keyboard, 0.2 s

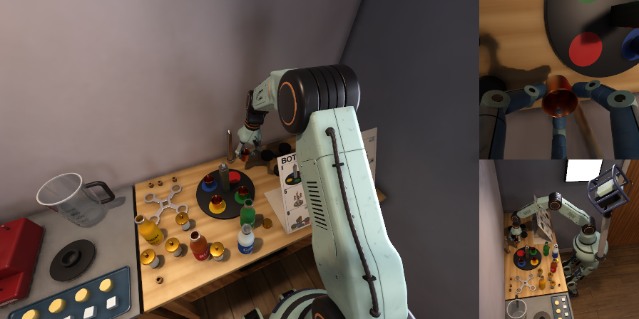R 23 595 593, -16 99 4, -97 -16 20, 36, tips 0 -26 146, 23 14 146, -22 13 146. Base. Camera 712, 0 73 68, 100 0 0

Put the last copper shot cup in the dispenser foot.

> a25 f2 s26 q21 x15
